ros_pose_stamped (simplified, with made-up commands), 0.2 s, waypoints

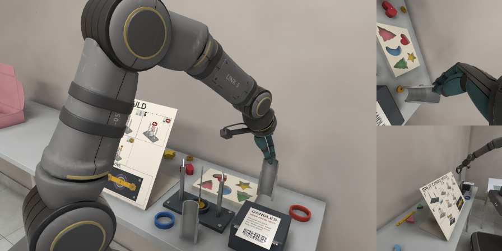R 473 -277 990, 0 -39 -92, 100 -4 2, 0, tips 12 35 105, 17 44 106, 4 45 105. Base. Camera -195 -219 1313, 91 22 -36, 26 -96 7
pose: {position: {x: 0.4733, y: -0.2774, z: 0.9904}, orientation: {x: 0.709, y: 0.676, z: -0.137, w: 0.144}}
gripper: {position: 0.0000}
thumb: {thumb_x: 0.0121, thumb_y: 0.0352, thumb_z: 0.1046}
index: {index_x: 0.0174, index_y: 0.0443, index_z: 0.1059}
middle: {middle_x: 0.0041, middle_y: 0.0454, middle_z: 0.1047}
base: {forward: 0.0000, left: 0.0000, turn_left: 0.000}

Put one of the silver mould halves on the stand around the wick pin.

pose: {position: {x: 0.4720, y: -0.2209, z: 1.0286}, orientation: {x: 0.699, y: 0.689, z: -0.128, w: 0.145}}
thumb: {thumb_x: 0.0142, thumb_y: 0.0485, thumb_z: 0.0996}
index: {index_x: 0.0168, index_y: 0.0352, index_z: 0.1024}
middle: {middle_x: 0.0041, middle_y: 0.0417, middle_z: 0.1030}
